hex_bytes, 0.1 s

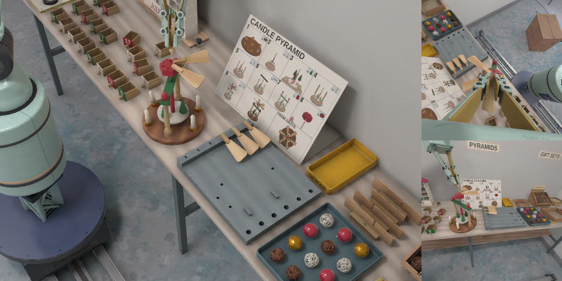R -119 983 1251, -6 89 -45, -99 1 14, 10. Base. Camera 1281, -1 75 66, 100 1 0

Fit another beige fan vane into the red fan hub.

7D4809835800800800FFF800800800
